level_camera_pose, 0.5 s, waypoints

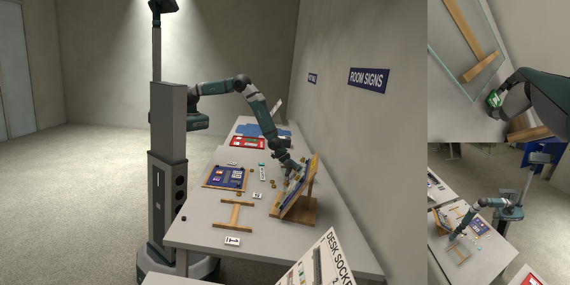R 446 591 1324, -3 93 -36, 100 0 -8, 20, tips 15 21 124, 15 69 125, 7 44 66. Base. Camera 606, 1 28 96, 100 -5 0
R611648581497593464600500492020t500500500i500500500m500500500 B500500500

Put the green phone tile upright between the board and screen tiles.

R611636581497593463600500493005t501505500i501495499m500500501
